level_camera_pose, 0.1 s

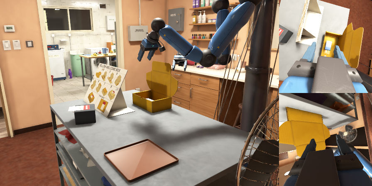R 277 256 1575, -23 53 -81, 96 0 -27, 70. L 26 149 1332, -33 82 48, 82 0 57, 62. Base. Camera 1316, -1 26 96, 100 3 0
R569564644477553419596500473070 L506537583467582548582500557062 B500500500

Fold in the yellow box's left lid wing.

R569564645477553418596500473070 L506537584467582547582500557062 B510465539
